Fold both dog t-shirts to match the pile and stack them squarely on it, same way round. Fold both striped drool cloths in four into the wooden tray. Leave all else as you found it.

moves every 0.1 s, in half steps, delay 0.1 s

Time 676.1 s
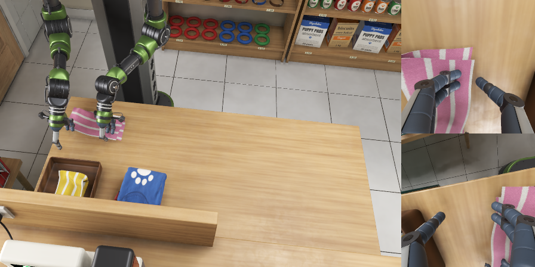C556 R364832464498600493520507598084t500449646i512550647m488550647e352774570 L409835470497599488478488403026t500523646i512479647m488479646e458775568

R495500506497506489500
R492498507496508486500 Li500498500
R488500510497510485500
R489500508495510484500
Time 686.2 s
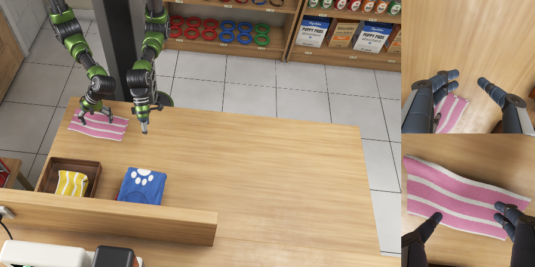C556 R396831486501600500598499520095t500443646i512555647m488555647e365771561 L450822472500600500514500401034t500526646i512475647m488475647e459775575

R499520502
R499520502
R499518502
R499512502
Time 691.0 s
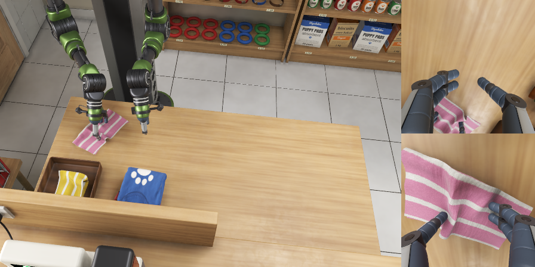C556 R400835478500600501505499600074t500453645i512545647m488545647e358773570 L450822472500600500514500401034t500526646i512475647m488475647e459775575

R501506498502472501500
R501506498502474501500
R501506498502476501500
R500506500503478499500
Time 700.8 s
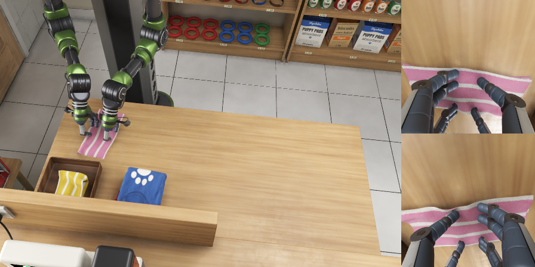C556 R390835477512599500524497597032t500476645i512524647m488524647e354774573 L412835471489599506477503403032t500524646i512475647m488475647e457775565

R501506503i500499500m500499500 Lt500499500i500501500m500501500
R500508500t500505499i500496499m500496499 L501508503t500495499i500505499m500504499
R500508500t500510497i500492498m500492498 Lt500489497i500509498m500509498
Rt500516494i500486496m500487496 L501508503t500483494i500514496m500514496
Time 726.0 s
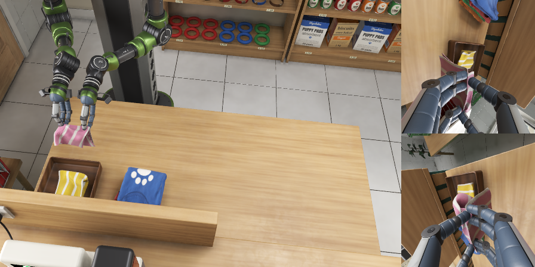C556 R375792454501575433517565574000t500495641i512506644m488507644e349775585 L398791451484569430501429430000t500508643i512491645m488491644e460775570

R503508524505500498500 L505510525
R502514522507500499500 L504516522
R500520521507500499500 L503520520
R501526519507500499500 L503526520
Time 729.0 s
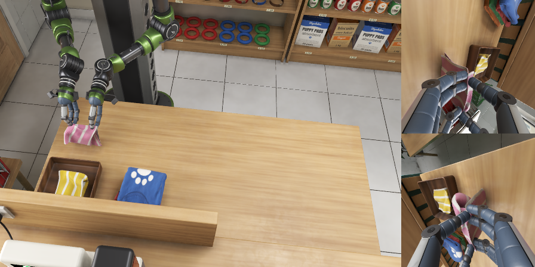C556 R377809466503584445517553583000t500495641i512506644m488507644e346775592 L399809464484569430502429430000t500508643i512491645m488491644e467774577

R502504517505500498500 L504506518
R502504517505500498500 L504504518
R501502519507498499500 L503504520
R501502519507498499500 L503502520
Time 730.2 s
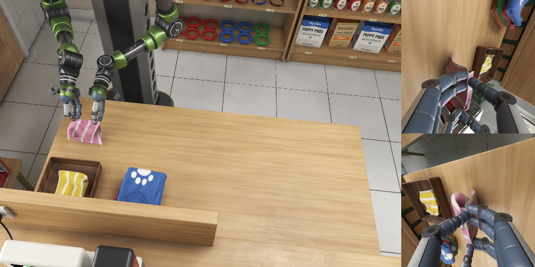C556 R378811474506590457517542589000t500495641i512506644m488507644e345775594 L400811471484569430502429430000t500508643i512491645m488491644e472773580

R502506517514498499500 L503502520
R502508517517498498500 L503502520
R502508517517498498500 L503502520
R501510519520498497500 L503502520
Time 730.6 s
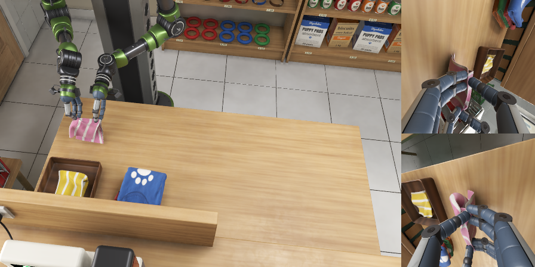C556 R378812477507593464516535592000t500495641i512506644m488507644e346775593 L401812474484569429501429430000t500508643i512491645m488491644e474773581

R501510519520498497500 L503504520
R500510518520498497500 L503504520
R501508516519498499500 L504504518
R501508514517498498500 L503502515
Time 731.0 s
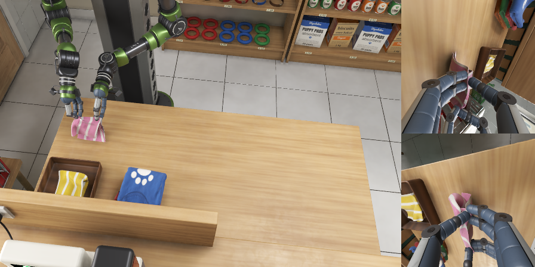C556 R378814480509596474516525596000t500495641i512506644m488507644e346775592 L401812477484569430501429430000t500508643i512491645m488491644e476772582

R501508514516498499500t500512494 L504502514
R501508512514498499500 L502500513
R500506509 L502500510
R499504506507500499500
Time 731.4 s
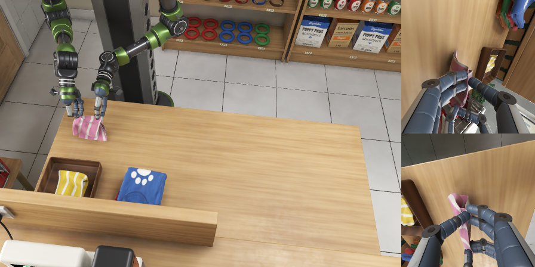C556 R379815481510598482515517597000t500495641i512506644m488507644e347775590 L401813479484569430501429430000t500508643i512491645m488491645e477772582

L502500505
R498500504503500499500
hold
hold
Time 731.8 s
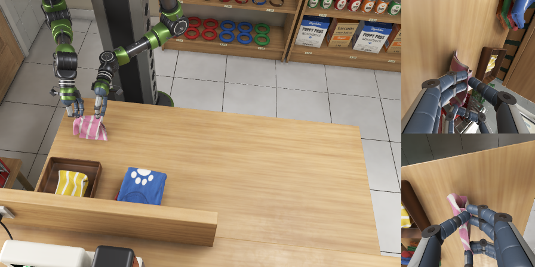C556 R379816482510598484515514598000t500495641i512506644m488507644e348775589 L401813479484569430501429430000t500508643i512491645m488491645e478772582

hold
R499500502
R500502504 L503500504
R501504507 L503502508
R501506512497500501500 L503504511
R500508513 L504508514
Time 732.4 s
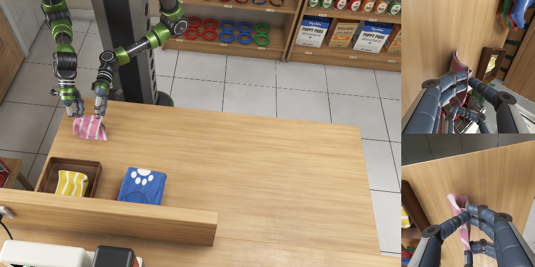C556 R379816482510598484515514598000t500495641i512506644m488507644e348775589 L401813480484569430501429430000t500508643i512491645m488491645e478772582

R501510516 L503510515
R500512518497500501500 L504512518
R501514519496500500500 L503512520
R500514521495500502500 L504512522
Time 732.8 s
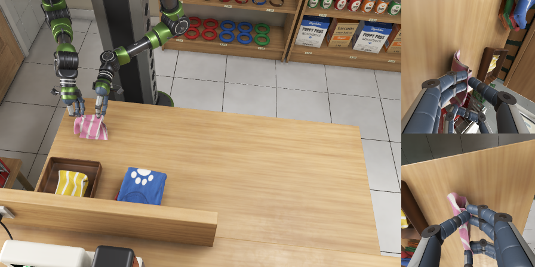C556 R379817484510598483514515598000t500495641i512506644m488507644e347775591 L402814482484569430501429430000t500508643i512491645m488491645e479772582

R502516522495500502500 L504514522
R501516523 L504514522
R501518523496500500500 L504516522
R501518523496500500500 L504516522
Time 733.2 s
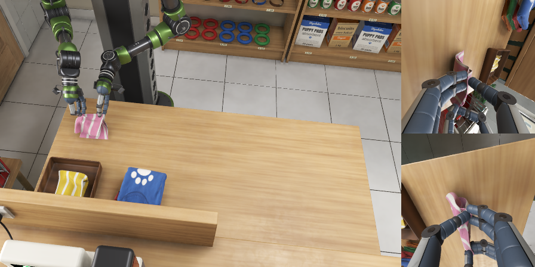C556 R380820487510598481514517597000t500495641i512506644m488507644e345775595 L402817485484569429501429430000t500508643i512491645m488491645e481771582

R502518522496500500500 L504516522
R500516521495500502500 L505516521500498500500
R501516519 L503516520
R501516519 L504516518
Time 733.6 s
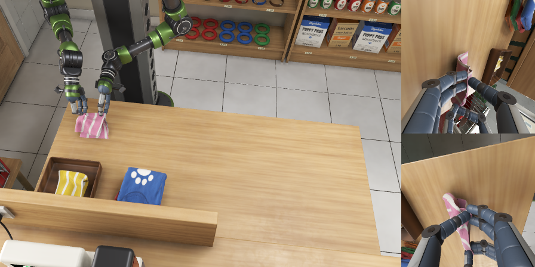C556 R380822490510597479514520597000t500495641i512506644m488507644e343774598 L402819488484569429502429430000t500508643i512491645m488491645e483771582

R501516516497500501500 L502516517
R501516516496500500500 L504518518
R501516516495500502500 L504520518
R501518519 L504520518503500499500
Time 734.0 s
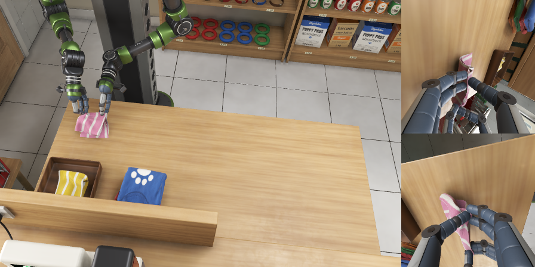C556 R380825492509597477514521597000t500495641i512506644m488507644e342774601 L403822490485569429502429430000t500508643i512491645m488491645e484771581

R501518519495500502500 L502520517
R501518516 L502522517504500500500
R501518516496500500500 L503522515504500500500
R501518516496500500500 L503522515505500498500
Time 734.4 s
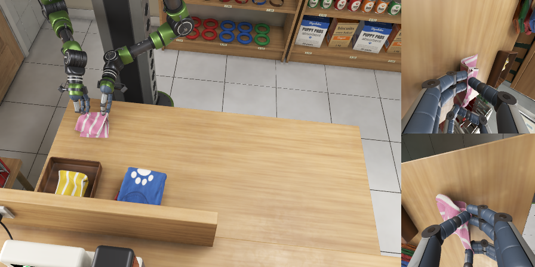C556 R380827495509596475514524596000t500495641i512506644m488507644e340773603 L403825493485570430502430429000t500508643i512491645m488491645e484771580

R501518516496500500500 L503520515505500498500
R501516514496500500500 L503520515505500498500
R501514512496500500500 L502518513504500500500
R501512512 L503516511504500500500
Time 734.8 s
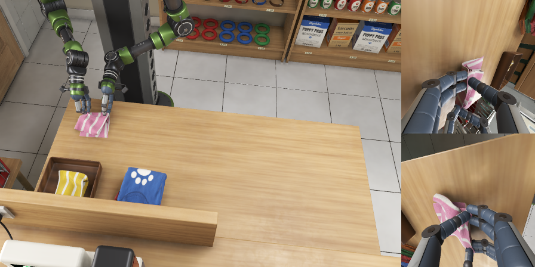C556 R381830497509596473514526596000t500495641i512506644m488507644e339773605 L403828495485572432501432427000t500508643i512491645m488491645e485770580

R502510510497500501500 L502514510
R500508509
R501506507 L502506505
R500504504 L500504504
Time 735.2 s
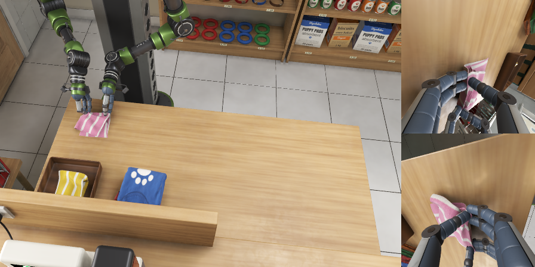C556 R381832498509596472514527595000t500495641i512506644m488507644e338772606 L404831497485573433501433426000t500508643i512491645m488491645e485770579

L501502503
hold
hold
hold
hold
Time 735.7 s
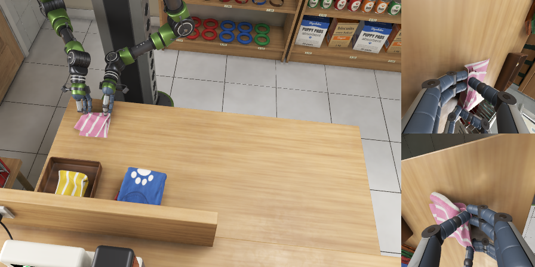C556 R381832499509595471514527595000t500495641i512506644m488507644e337772606 L404831497485573434501433426000t500508643i512491645m488491645e485770579

hold
Rt500507497i500493497m500493497
Rt500497501i500502500m500501500
R499498502503500499500t500490504i500508502m500507502
Rt500487504i500510502m500509502
R501498503504500500500t500487503i500511502m500511502
R501498503504500500500t500494501i500506501m500506501 L499500502502500501500
R501498503504500500500t500494500i500507500m500507500
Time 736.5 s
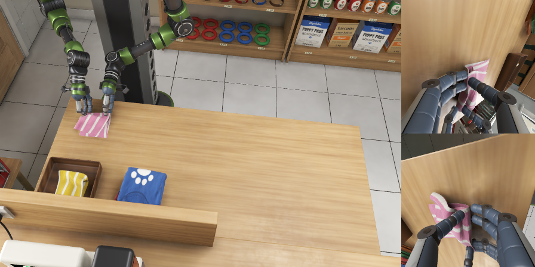C556 R381832499509596473514526596014t500484645i512515646m488515646e338772606 L404831497485573434501433426000t500508643i512491645m488491644e485770579

R500498504505498498500i500504500m500504500
Rt500493500i500507500m500507500
R500498504504498500500t500496500i500504500m500504500 L500498500
R501498503504500500500t500495500i500506500m500506500
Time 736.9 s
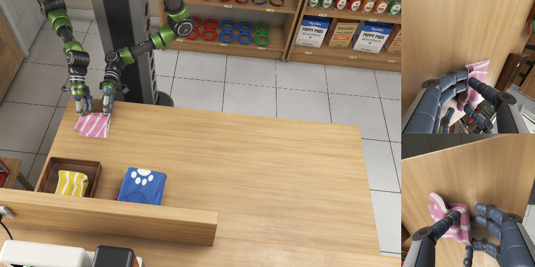C556 R381832499509596475513523596027t500477645i512522647m488521647e338772606 L404831497485574434502434425000t500508643i512491645m488491644e485770579

hold
R500498500503500499500t500496500m500504500
R499498502i500502500m500502500
hold
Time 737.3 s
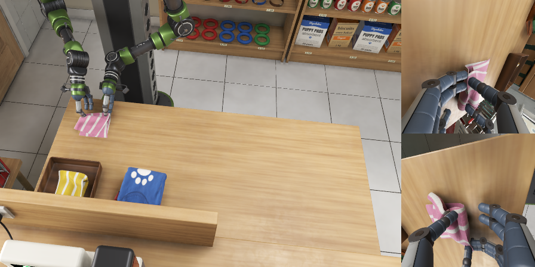C556 R381832499509597477513521597038t500472645i512527647m488527647e339773605 L404831497485574434502434425000t500508643i512491645m488491644e485770579

hold
hold
R499496502
R501494503
R500488504
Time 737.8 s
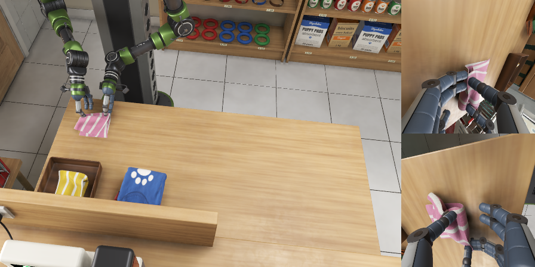C556 R381832500510597478513521597040t500471645i512528647m488528647e339773606 L404831497485574434502434425000t500508643i512491645m488491644e485770579

R499484506
R499480506
R500476509
R500474509
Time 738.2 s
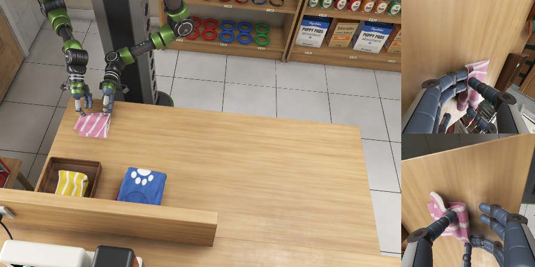C556 R381830500510597478513521597040t500471645i512528647m488528647e338772606 L404831497485574434502434425000t500508643i512491645m488491644e485770579

R500472509
R500474509
R501476507
R499482506
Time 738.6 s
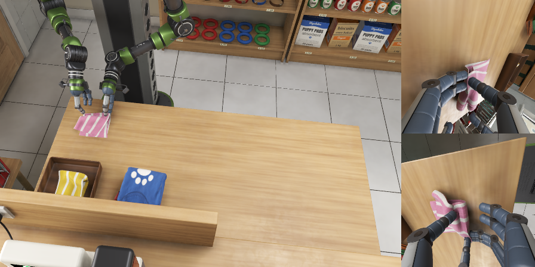C556 R381826501510597478513521597040t500471645i512528647m488528647e337772607 L404831497485574434502434425000t500508643i512491645m488491644e485770579

R500486504
hold
hold
hold
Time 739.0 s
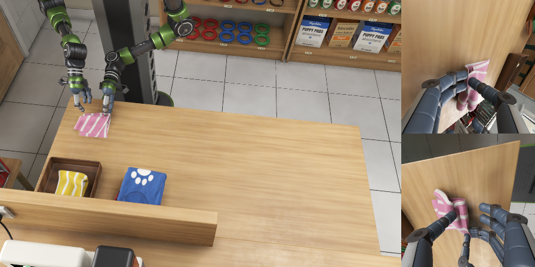C556 R381823502510597478513521597040t500471645i512528647m488528647e337772608 L404831497485574434502434425000t500508643i512491645m488491644e485770579

hold
L499500502503500499500
L501500503505500498500
L500500504510500498500
L500498504516502499500m500511496
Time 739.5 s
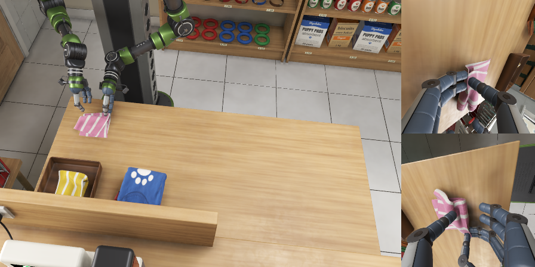C556 R381823502510597478513521597040t500471645i512528647m488528647e337772608 L404831497485575435501435424000t500508643i512491645m488491644e485770579

L502500505522502498500t500491496i500508497m500507498
L502498505526504498500t500502500i500499500m500498500
L501498507529504497500t500509502i500493501m500492501
L501498507530504498500t500510503i500492502m500492502
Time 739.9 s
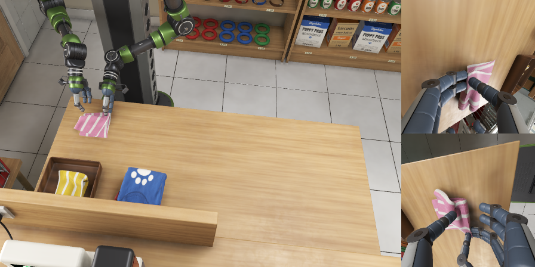C556 R381823502510597478513521597040t500471645i512528647m488528647e337772608 L404832498485582444500444417003t500510643i512490645m488490645e485770581

R498500499 L500498509531504496500t500511502i500490501m500490501
R497500496 L500496509530504498500t500506501i500494501m500494501
R495500493 L500494509529504497500t500505500i500495500m500495500
R495500488502500501500 L501494507526504498500t500504500i500496500m500496500
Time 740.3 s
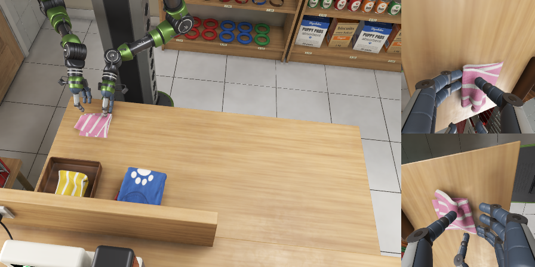C556 R380823502510597478513521597040t500471645i512528647m488528647e337772608 L404832499486590459498458409024t500521645i512480647m488480646e484770583

R492500485 L500496504519502499500
R491500479503500504500 L500496504514502499500
R486502475 L499490502510502498500
R485502472503500504500 L500484500509502500500
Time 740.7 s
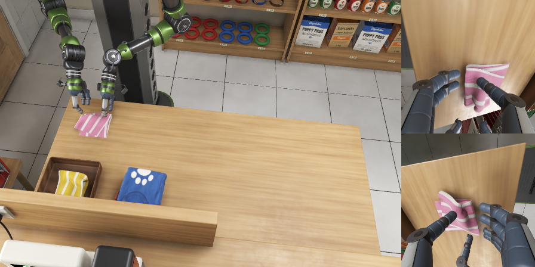C556 R379823499509597479513520597040t500471645i512528647m488528647e339772606 L404831500486594469496468405030t500524645i512477647m488477646e482771584

R485504467503502504500 L501474498509502500500
R485502465503502504500 L504468497510500498500
R483504464503502506500 L504468497512500499500
R481502463 L502472496512502499500
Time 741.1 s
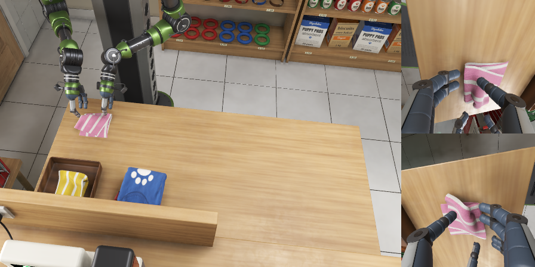C556 R377824494507598480513519597040t500471645i512528647m488528647e342773602 L404827500486595474495473404030t500524645i512477647m488477646e480771585

R482504461503500506500 L503482495512502499500
R480504460 L501490489512502499500
R480504460504500505500 L500498482513502498500
R480504460504500505500 L500502475514502499500
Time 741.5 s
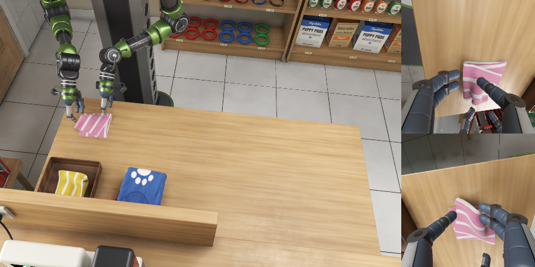C556 R374825488504598482513518598040t500471645i512528647m488528647e345774597 L404825499486597480494479402030t500524645i512477647m488477646e478771585

R480502460 L499504468514502499500
R482502461502502505500 L500504462514502499500t500499500i500501500
R483502464502502505500 L499504454514504499500
R485502467 L500506453513504498500
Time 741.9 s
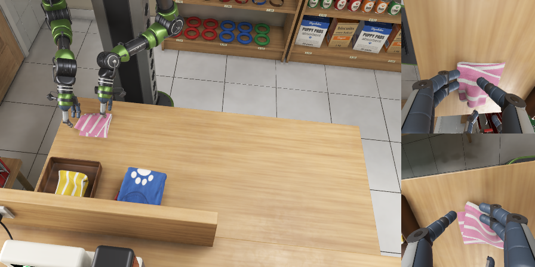C556 R371826482502599484513516598040t500471645i512528647m488528647e347775591 L404826494487598488493487401030t500524645i512477647m488477646e472773583

R485502472503500504500 L499508450513504498500
R486502475503500504500 L499508450512504499500
R489500478 L498508447512504499500m500501500
R491500482 L497508449512504499500
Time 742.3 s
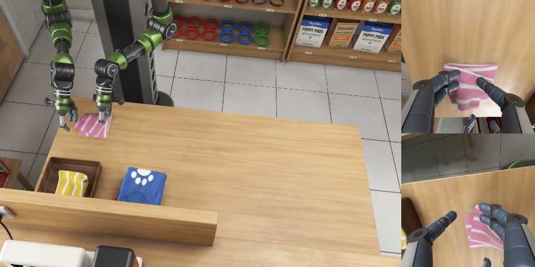C556 R369826477499599485513515598040t500471645i512528647m488528647e349775587 L404827486487599495491494401029t500524645i512478647m488477646e465774577

R494500486 L498508452512502499500
R496500491502502501500 L499506454510502498500
L500506462508502497500
L500504466507502499500
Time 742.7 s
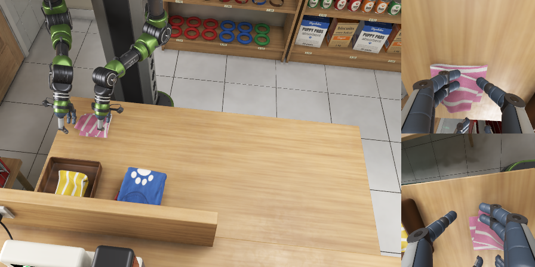C556 R368826475499599486513514598040t500471645i512528647m488528647e349775584 L404828479488599502489500401029t500524645i512478647m488478646e459775570

L500502475
L499502484
L500500491
L499500497
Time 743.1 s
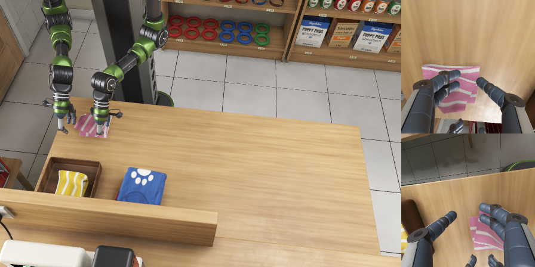C556 R368826474498599486513514598040t500471645i512528647m488528647e349775583 L404829475488599504488503401029t500524645i512478647m488478646e456775565

L500498500500500500500
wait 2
R499500502 L501500503501500498500
R499502502 L501502503
R499506502 L501506503500502496500
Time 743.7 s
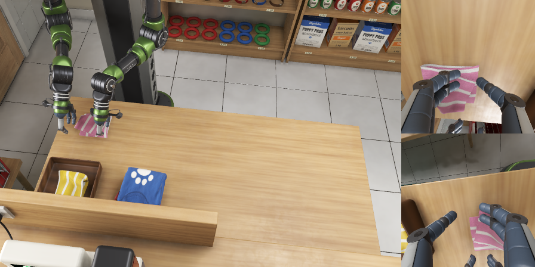C556 R368826474498599486513514598040t500471645i512528647m488528647e349775583 L404829474488599505488503401029t500524645i512478647m488478646e456775564

R501508503 L504508502498502495500
R501512503 L505512503498504495500
R501514503 L507514504497504492500
R501516503 L506516505497504492500
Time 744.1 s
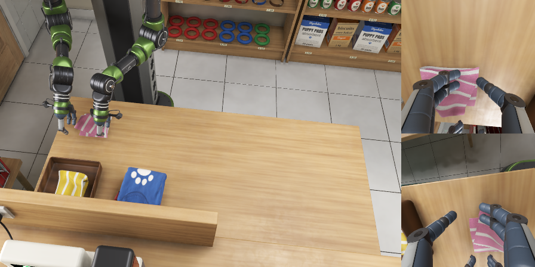C556 R368828474498599486513514598040t500471645i512528647m488528647e349775583 L404831475491599504487503401029t500524645i512478647m488478646e456775564

R501518503 L506516505497504492500
R501518503 L506516505497504492500
R501520503 L506516505497504492500
R501518503 L506514505497504492500
